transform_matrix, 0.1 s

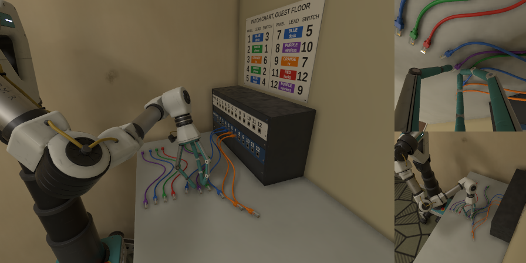R 526 -179 846, 12 -38 -92, 98 19 5, 16, tips 0 -29 199, 6 4 199, -6 3 200. Base. Camera 395 -685 1262, 22 89 -40, 96 -27 -6
matrix: -0.155 0.980 0.122 0.526 0.904 0.191 -0.383 -0.179 -0.399 0.051 -0.916 0.846; gripper: 0.016; thumb: 0.000 -0.029 0.199; index: 0.006 0.004 0.199; middle: -0.006 0.003 0.200
base: 0.000 0.000 0.000

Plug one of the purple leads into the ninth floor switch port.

matrix: -0.148 0.982 0.118 0.525 0.905 0.182 -0.383 -0.180 -0.398 0.050 -0.916 0.843; gripper: 0.015; thumb: 0.000 -0.028 0.199; index: 0.005 0.004 0.199
